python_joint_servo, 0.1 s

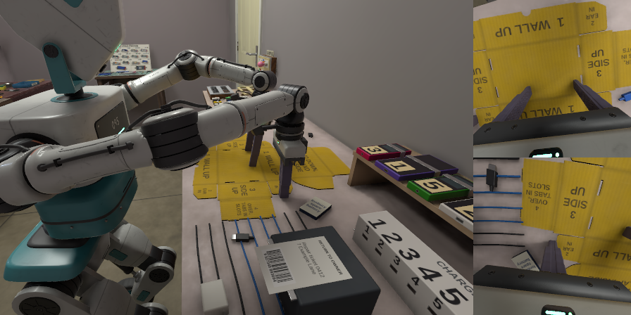R joints 106 11 -104 54 -72 91 -138, 583 -104 13, 0 -1 -100, 2 100 -1, 0. L joints 115 15 -121 64 128 -89 38, 526 129 17, -16 0 -99, 1 100 0, 110. Torso joints 247. Camera 405 -637 405, 8 89 -46, 100 -10 -1
right.servo_j([1.842, 0.195, -1.814, 0.947, -1.258, 1.588, -2.403])
right.gripper.move(0.000)
left.servo_j([2.009, 0.268, -2.103, 1.115, 2.234, -1.550, 0.666])
left.gripper.move(0.110)
torso.move(0.247)

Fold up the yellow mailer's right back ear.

right.servo_j([1.872, 0.150, -1.820, 0.875, -1.215, 1.615, -2.433])
left.servo_j([1.972, 0.260, -2.114, 1.103, 2.231, -1.531, 0.657])
torso.move(0.245)
